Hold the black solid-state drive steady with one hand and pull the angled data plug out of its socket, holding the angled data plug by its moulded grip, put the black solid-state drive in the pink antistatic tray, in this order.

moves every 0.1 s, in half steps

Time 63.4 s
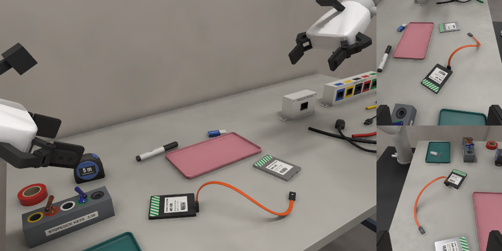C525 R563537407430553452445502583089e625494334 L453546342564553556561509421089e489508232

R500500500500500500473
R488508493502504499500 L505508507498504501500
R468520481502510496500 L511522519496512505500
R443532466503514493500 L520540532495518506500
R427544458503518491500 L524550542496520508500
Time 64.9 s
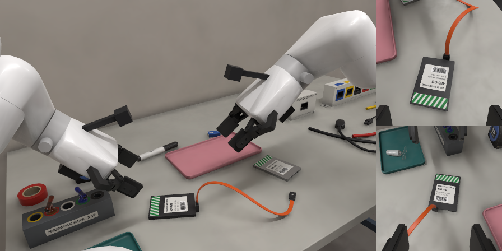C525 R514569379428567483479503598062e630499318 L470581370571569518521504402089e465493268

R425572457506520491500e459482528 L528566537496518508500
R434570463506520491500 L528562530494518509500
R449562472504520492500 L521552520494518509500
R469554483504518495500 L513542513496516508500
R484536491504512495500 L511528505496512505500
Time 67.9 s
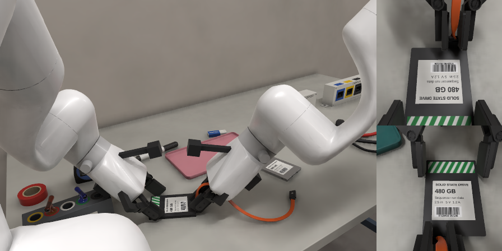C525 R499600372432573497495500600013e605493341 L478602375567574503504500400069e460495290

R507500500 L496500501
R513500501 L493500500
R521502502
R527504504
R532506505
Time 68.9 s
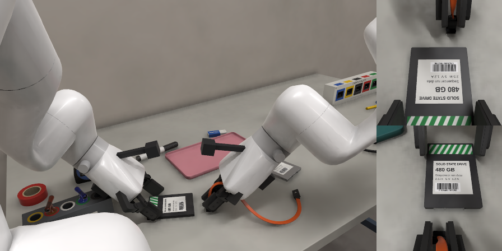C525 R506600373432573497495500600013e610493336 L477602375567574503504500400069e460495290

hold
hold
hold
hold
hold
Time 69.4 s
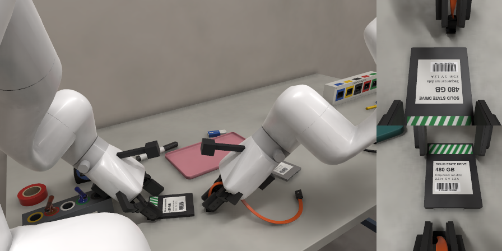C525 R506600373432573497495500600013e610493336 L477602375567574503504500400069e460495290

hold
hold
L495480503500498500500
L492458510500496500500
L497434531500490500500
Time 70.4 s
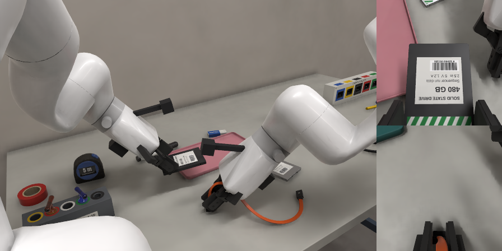C525 R506600372432573497495500600013e610493336 L485586396566574515523499403069e461495291

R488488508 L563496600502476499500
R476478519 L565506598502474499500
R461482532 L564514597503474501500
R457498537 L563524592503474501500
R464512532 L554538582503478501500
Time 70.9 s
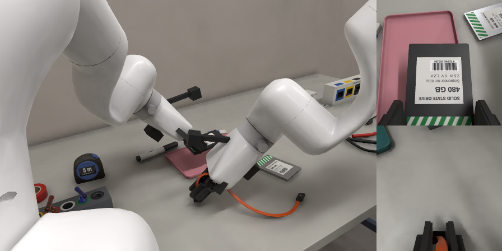C525 R498598378432573497495500600013e606493340 L501589419562574528541499409069e463500305

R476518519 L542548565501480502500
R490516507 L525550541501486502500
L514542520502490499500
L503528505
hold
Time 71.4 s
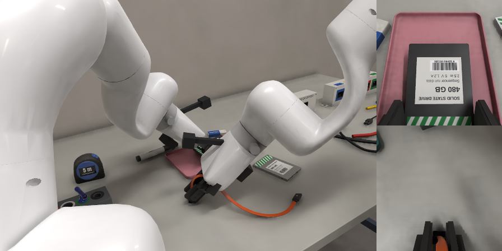C525 R496600380432573497495500600013e602493345 L506598426559573533549500413069e465506314

hold
L498500501
hold
L501502502498500504500
L501508502495500511500
L503510501493500515500
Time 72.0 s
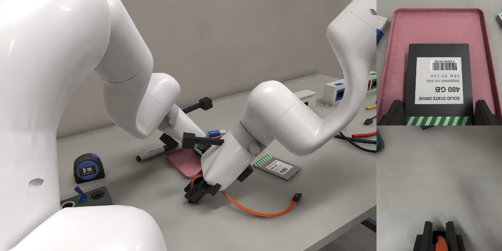C525 R496600380432573497495500600013e602493345 L506599426556576532549500413069e466506314

L500514500490500517500
L500512500493500515500
L500510500
L500504500498500504500
L497502499498500501500
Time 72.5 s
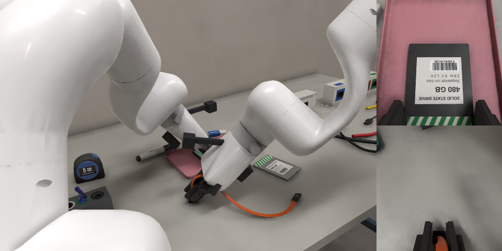C525 R496600380432573497495500600013e602493345 L505601427550582528549500413069e468507315

hold
hold
L500500500
R500500500500500500537 L500500500500500500517
hold
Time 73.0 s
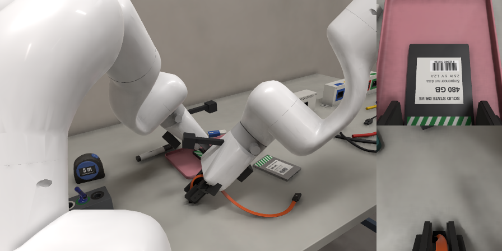C525 R496600380432573497495500600018e602493345 L506601426550582528549500413080e468507315

hold
hold
hold
hold
R500496500 L500498500
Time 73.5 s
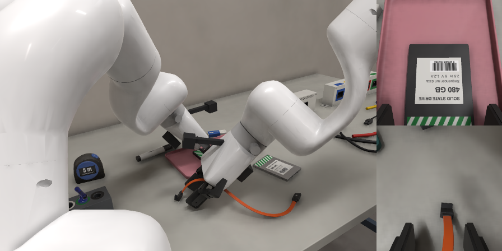C525 R496600380432573497495500600050e602493345 L506601426550582528549500413086e468507315

R501478502 L497478499
R506454501 L493454497
R517422500 L483420492
R532406500 L473404485
R541402503 L464404479
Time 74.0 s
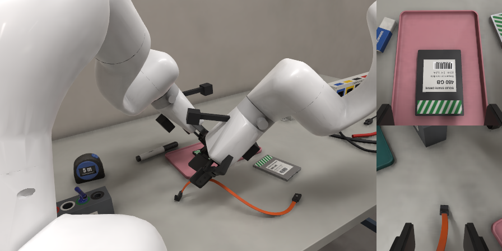C525 R500585380431573497495499600050e612493334 L502586424550582528549500413086e467503309

R543422502 L464418479
R528454502 L475456485
R513480501 L489478495
hold
hold
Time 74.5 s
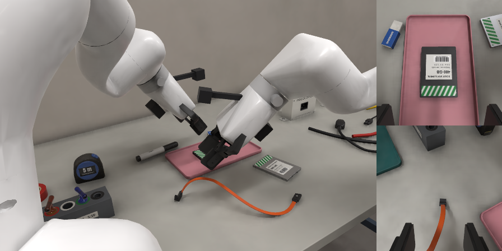C525 R505577380432573497495500600050e621496323 L498577422550582528549500413086e466499303

hold
hold
hold
hold
hold
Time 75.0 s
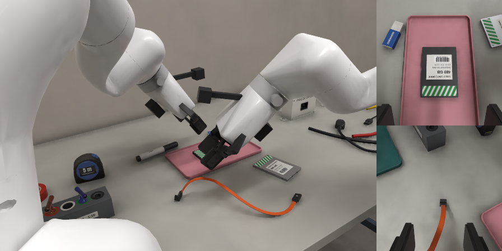C525 R505577380432573497495500600050e621496323 L498577422550582528549500413086e466499303

hold
hold
hold
hold
hold
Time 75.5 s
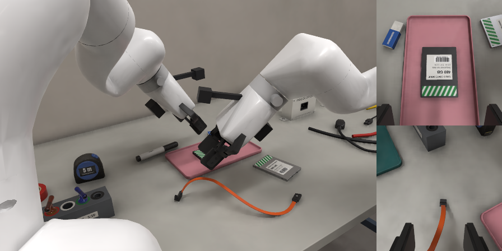C525 R505577380432573497495500600050e621496323 L498577422550582528549500413086e466499303

done
